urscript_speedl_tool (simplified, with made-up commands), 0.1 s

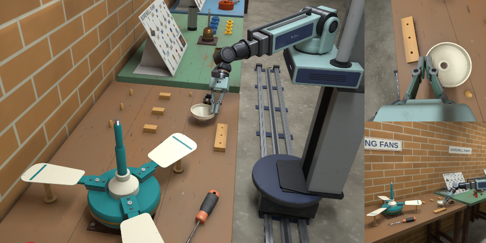R 140 668 1119, -18 70 -69, -95 7 32, 2. Base. Camera 1601, 1 54 84, 100 -2 0

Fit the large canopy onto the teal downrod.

speedl(in_tool([0.000, 0.000, 0.000, 0.00, 0.00, 0.00]), a=5)
rq_move(254)
set_base([0.000, 0.000, 0.00])
